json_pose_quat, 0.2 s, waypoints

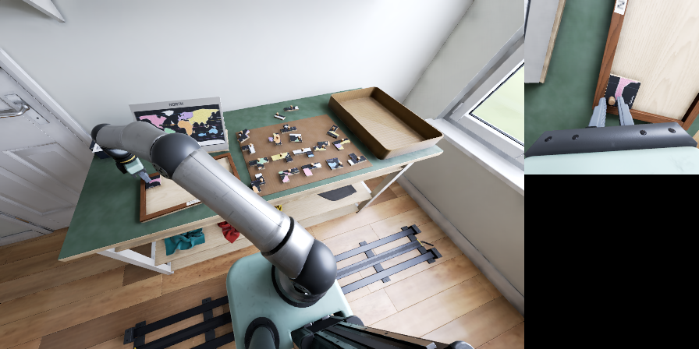R 550 464 39, 0 0 -100, -91 -41 0, 19. Base. Camera 3 128 631, 57 -18 -80, -30 -95 0
{"arm": {"position": [0.550, 0.464, 0.039], "rotation": [0.001, -0.839, 0.544, 0.000], "gripper": 0.019}, "base": [0.000, 0.000, 0.000]}

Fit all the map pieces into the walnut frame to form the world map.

{"arm": {"position": [0.550, 0.464, 0.051], "gripper": 0.025}}
